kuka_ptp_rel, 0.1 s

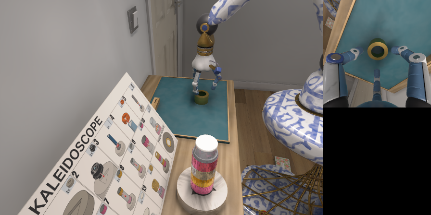R joints -19 24 -4 111 3 45 -15, 470 117 897, 0 1 -100, 88 48 0, 74, tips 0 -45 147, 39 22 147, -39 22 147. Torso joints 499. Base. Camera 158 806 1364, 49 -63 -61, -81 -58 -5

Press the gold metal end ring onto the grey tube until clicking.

GRIP(73.7)
